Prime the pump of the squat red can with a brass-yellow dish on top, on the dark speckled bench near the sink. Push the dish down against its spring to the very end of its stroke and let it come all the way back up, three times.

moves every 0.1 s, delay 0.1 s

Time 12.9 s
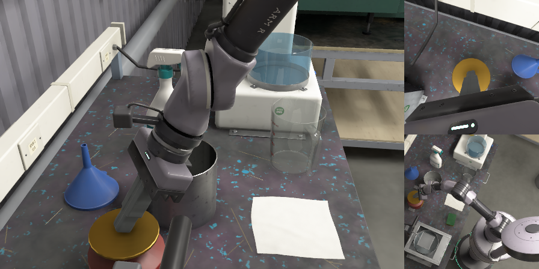C532 R470617367452587490458487590000e552497359

hold
R500506500
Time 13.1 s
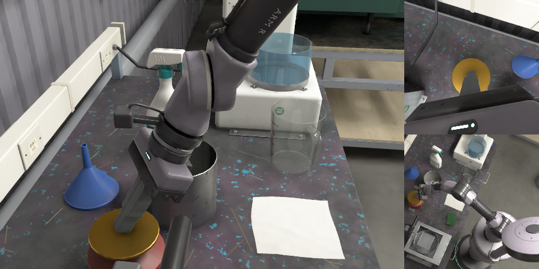C532 R470617367452587490458487590000e552497359

R500502500
R500497500
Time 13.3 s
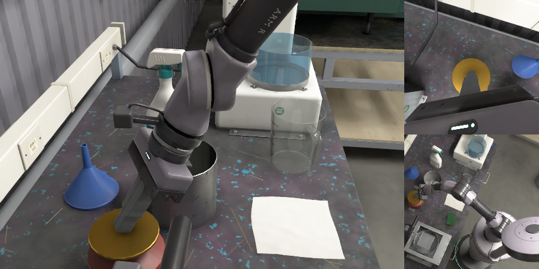C532 R470617367452587490458487590000e552497359

R500490500
R500487500
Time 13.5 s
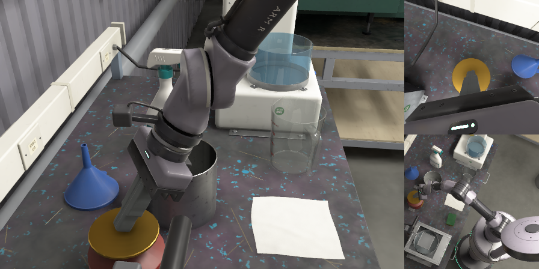C532 R470615367452587490458488590000e552495358

R500491500
R500497500
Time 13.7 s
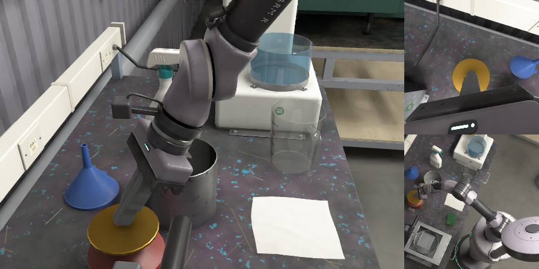C532 R470613367452587490458487590000e553494358

R499504500
R500510500
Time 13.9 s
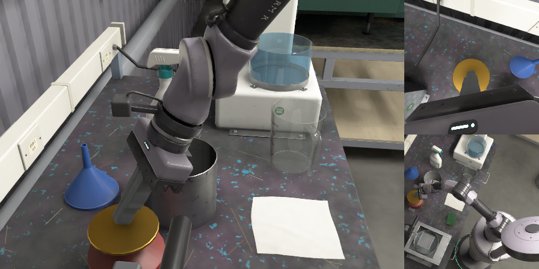C532 R470614367452587490458487590000e553494358

R500513500
R500513500
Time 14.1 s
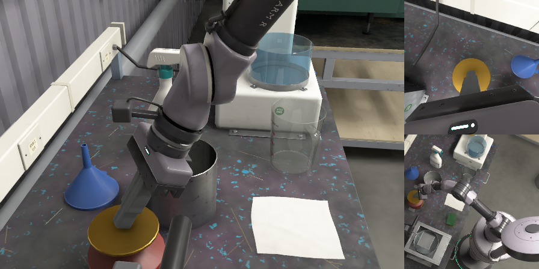C532 R470616367452587490458488590000e552496359

R500509500
R500507500
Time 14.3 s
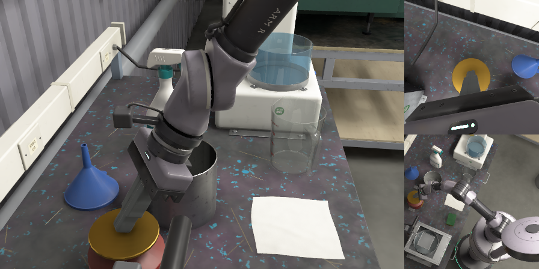C532 R470617367452587490458487590000e552497359

hold
hold
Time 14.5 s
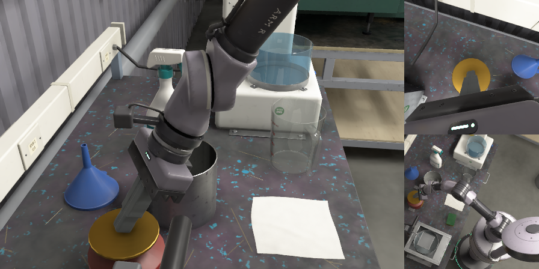C532 R470617367452587490458487590000e552497359

R500502500
R500495500
R500486500
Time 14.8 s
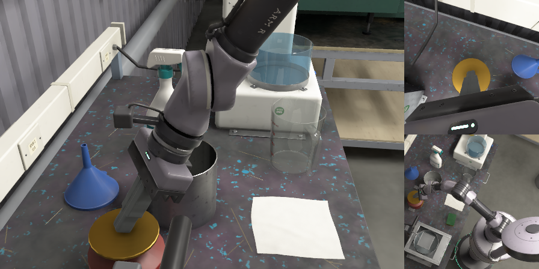C532 R470617367452587490458487590000e552496359

R500480500500500500540
R501476500500500500540
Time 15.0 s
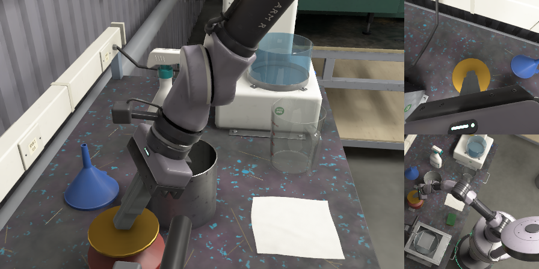C532 R470613367452587490458487590000e553493358

R503473501500500500540
R508469502500500500540
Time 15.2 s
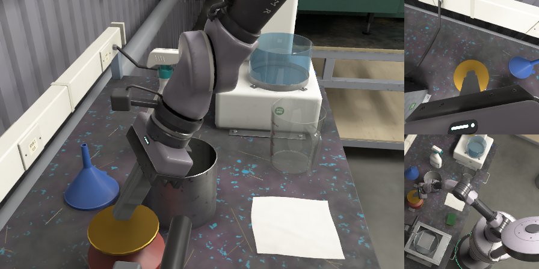C532 R470608367452587490458487590000e556489358

R512467502500500500540
R516468503500500499540
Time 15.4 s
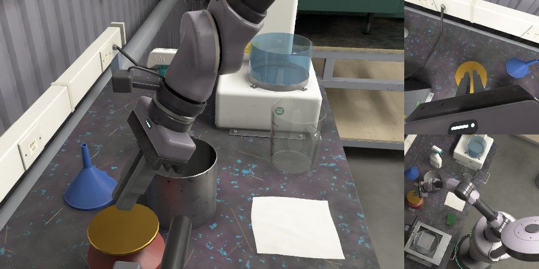C532 R472601368452587490458487590032e559483357

R519471504500500499540
R518477504500500500540
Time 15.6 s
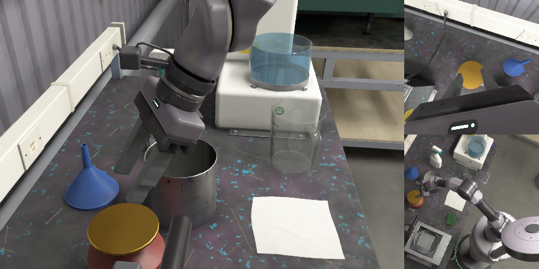C532 R476594368452587490458487590071e563477357

R515483503500500500530
R508491502
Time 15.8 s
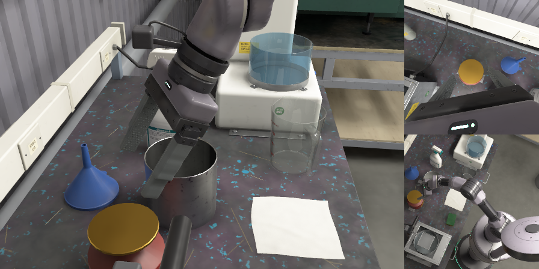C532 R480589369451587490458487590109e567473357

hold
hold
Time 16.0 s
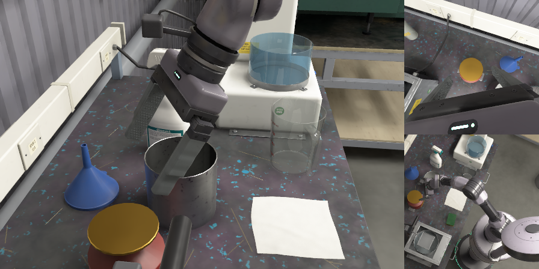C532 R481587370452587490458487590110e567472357

hold
hold
